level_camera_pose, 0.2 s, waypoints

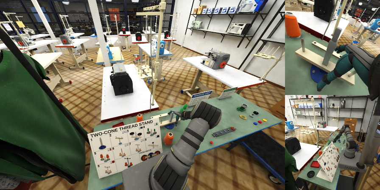R 253 689 490, -42 90 -12, -29 0 96, 81, tips 13 -22 96, 18 100 98, 3 101 99. Base. Camera 763, 0 64 77, 100 0 0
R563672373458590488471500596081t500500500i500500500m500500500 B500500500

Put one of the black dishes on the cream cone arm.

R566666374458590488471500596081t500494496i500498501m500498501
